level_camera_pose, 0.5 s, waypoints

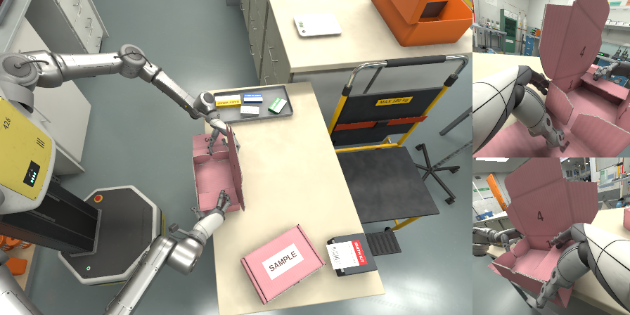R -100 897 313, -21 58 79, 92 -15 36, 104, tips 9 -10 133, 25 112 135, 7 113 135, -10 43 71. L -60 939 535, -11 59 -80, -94 20 28, 84, tips 11 -1 131, 26 -101 135, 7 -101 135, -11 -43 71. Base. Camera 1728, 0 88 48, 100 0 0
R475724328479558579592485536104t500500500i500500500m500500500r500500500 L485735384489559420406520528084t500500500i500500500m500500500r500500500 B500500500

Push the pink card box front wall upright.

R476727328479586546595506532102t500503501m498497501 L485739383491560420407524529092t498511499i501505501
